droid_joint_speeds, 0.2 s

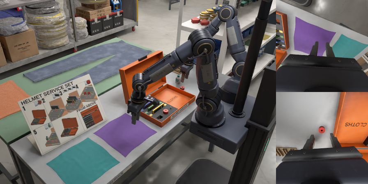R joints -16 32 -12 117 -28 31 24, 421 -169 92, 10 1 -100, -10 100 0, 54. L joints 12 4 -35 110 -11 47 -27, 300 483 182, 10 3 -99, -24 97 0, 25. Torso joints 549. Base. Camera -355 1205 976, 56 -63 -54, -75 -66 0

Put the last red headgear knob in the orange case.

[0.02, 0.08, -0.03, 0.02, -0.03, -0.10, 0.02, 0.51, 0.00, -0.01, 0.00, 0.01, -0.01, 0.00, 0.00, 0.77, 0.000, 0.000, 0.000, 0.00]
